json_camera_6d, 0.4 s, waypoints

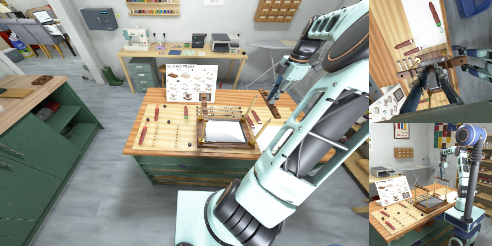R 437 -125 615, 0 65 76, -4 76 -65, 21. Base. Camera 716, 0 -65 -76
{"arm": {"position": [0.437, -0.125, 0.615], "rotation": [0.999, 0.033, -0.027, -0.043, 0.760, -0.649], "gripper": 0.021}, "base": [0.000, 0.000, 0.000]}

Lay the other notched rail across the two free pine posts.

{"arm": {"position": [0.429, -0.123, 0.619], "rotation": [0.999, 0.032, -0.028, -0.042, 0.754, -0.656], "gripper": 0.000}, "base": [0.000, 0.000, 0.000]}
